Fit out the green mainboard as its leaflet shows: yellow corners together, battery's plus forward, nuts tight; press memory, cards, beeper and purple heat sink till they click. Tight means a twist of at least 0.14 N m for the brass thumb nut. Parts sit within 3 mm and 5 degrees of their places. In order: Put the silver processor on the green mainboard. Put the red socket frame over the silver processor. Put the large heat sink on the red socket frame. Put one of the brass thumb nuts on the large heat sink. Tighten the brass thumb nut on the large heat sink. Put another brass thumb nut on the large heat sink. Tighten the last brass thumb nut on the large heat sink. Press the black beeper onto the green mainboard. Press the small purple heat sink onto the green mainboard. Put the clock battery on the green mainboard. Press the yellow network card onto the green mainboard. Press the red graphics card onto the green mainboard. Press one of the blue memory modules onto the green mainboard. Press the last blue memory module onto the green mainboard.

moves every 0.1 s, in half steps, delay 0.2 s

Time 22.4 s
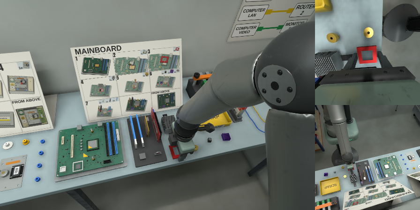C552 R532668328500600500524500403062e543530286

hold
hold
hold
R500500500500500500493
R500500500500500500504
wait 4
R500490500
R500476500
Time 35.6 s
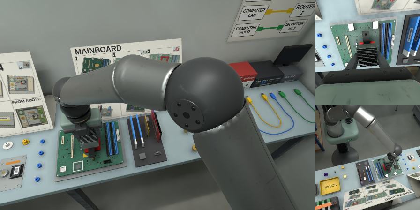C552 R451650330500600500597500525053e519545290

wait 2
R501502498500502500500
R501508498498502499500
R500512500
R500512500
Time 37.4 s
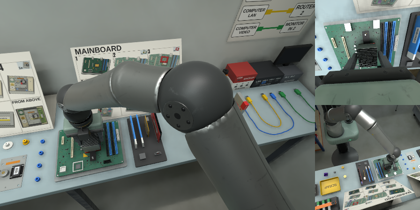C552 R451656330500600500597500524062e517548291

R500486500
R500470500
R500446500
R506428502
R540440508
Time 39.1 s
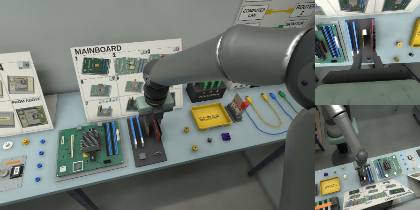C552 R512642343500600500596500527032e552527285

R601524522
R590530520
R579536519500498500500
R553536511
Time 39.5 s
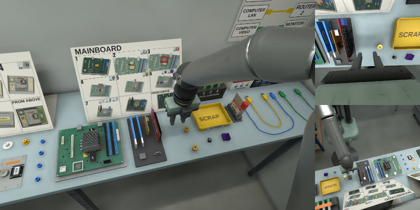C552 R534648349500600500596500529032e559527288

R527530506
R511518502e510508514
R504508501
hold
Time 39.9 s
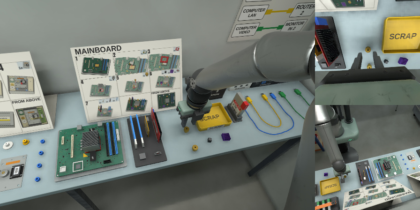C552 R542655350500600500595500530032e563530292

hold
hold
hold
R497510501
R497524501
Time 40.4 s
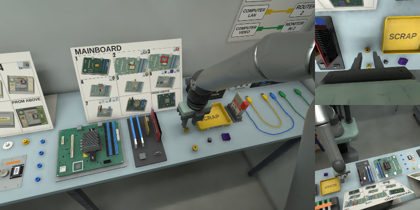C552 R542655350500600500595500530032e563530292

R499536502
R500542500
R500536500
R500528500
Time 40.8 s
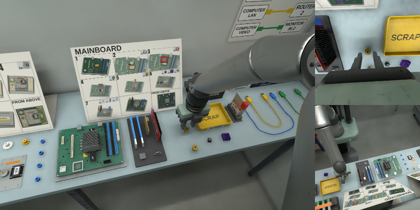C552 R542661351500600500595500530032e562533297

R500516500
hold
hold
R500500500500500500484
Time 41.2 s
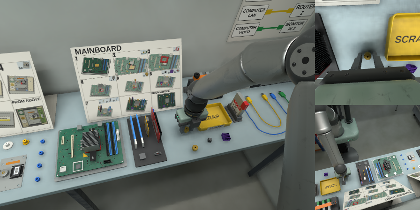C552 R542666351500600500595500530032e561535300

hold
hold
hold
R500500500500500500493
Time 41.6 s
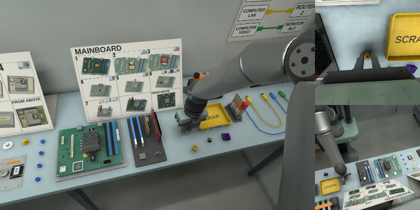C552 R542666351500600500595500530021e561535300

R500500500500500500504
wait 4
R500490500
R498476499
R494458498500498500500
R484446499500494500500
R461438498500488500500
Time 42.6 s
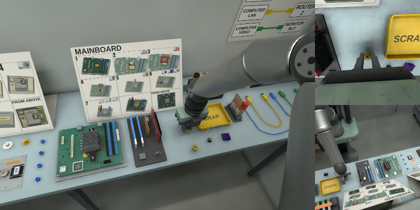C552 R541661350500600500595500531021e562532296

R437438496500480500500
R420446494500474500500
R412458494500470500500
R405470494500468500500
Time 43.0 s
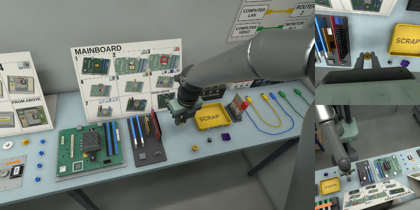C552 R529648349500600501590500544021e559528289

R405476494500468500500
R402482494500468500500
R402486494500468500500
R401488493500468500500
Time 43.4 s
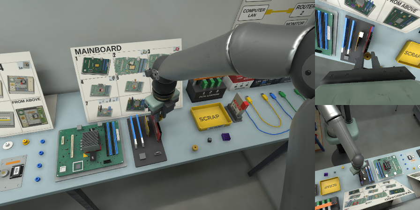C552 R507642348500600500576500565021e552530290

R402492492499468502500
R402496492499468502500
R401498493500466500500
R401502493500466500500
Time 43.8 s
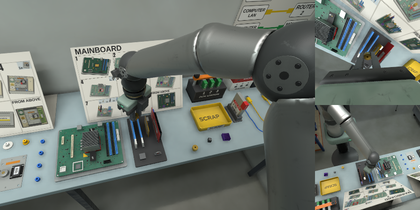C552 R485640346500600500558500582021e543535294

R402506494502468501500
R402510494502468501500
R405514494500468500500
R417522494500474500500
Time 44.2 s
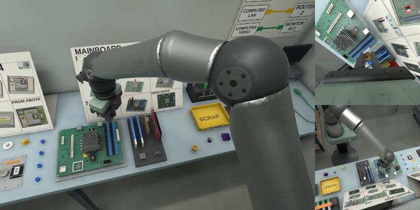C552 R463641345500600500534500594021e531544299

R436530495502478501500
R461534498502486501500
R486536500
R497532501
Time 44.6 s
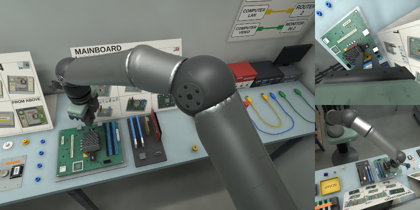C552 R449647344501600500518500598021e521554302

R500526500
R500514500
hold
hold
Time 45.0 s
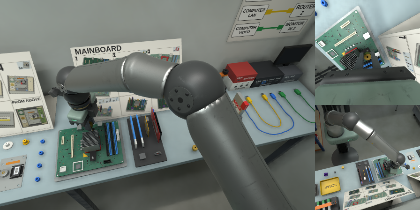C552 R448653344500600500518500598021e520557303

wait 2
R498506499500498500500
R497512501
R497514501
R500514500
R500514500
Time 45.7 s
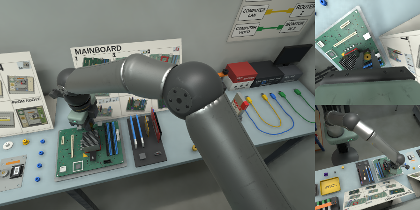C552 R448655344500600500517500598021e519558303

R500512500
hold
R500504500499506502500
R500504500499544502500
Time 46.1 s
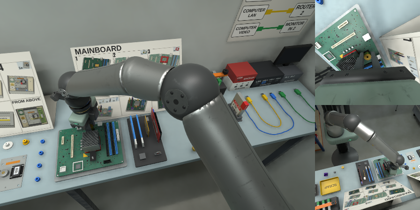C552 R448657344500600501517499598021e519559304

R500504500500584500500
R500504500500600500500
R501504498500602500500
R501504498500602500500e485496483
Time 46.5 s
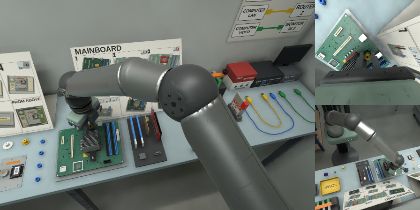C552 R448657344500600500557500582021e516557301

R501504498500604500500
R501504498499604502500
R501504498499604502500
R501504498498604499500
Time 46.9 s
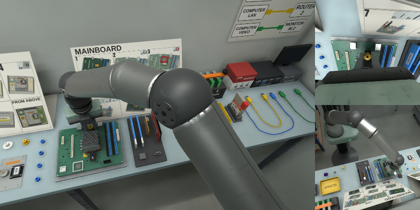C552 R448657344500600501598500518021e513556296

R501504498498604499500
R501504498500604500500
R501504498500604500500
R501504498500604500500
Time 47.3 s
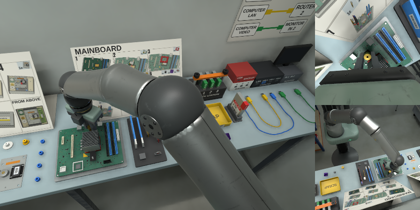C552 R448657344500600500582500442021e508556291

R501504498500604500500
R501504498500602500500
R501504498500604500500
R501504498500604500500
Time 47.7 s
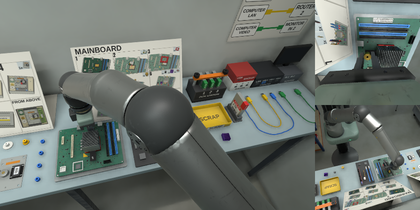C552 R448657344500600500516500401021e504557286

R501504498500596500500
R501504498500560500500
R501504498500522500500
hold
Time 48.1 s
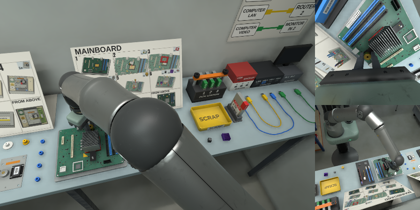C552 R448657344500600501447500415021e500558282

hold
R501504498498500499514
R501504498498500499507
hold
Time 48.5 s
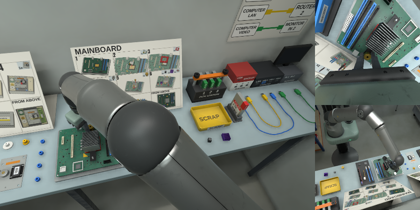C552 R448657344500600500444500417023e500558282

hold
R497498501502492501500
R499496502500476500500
R500496500500452500500
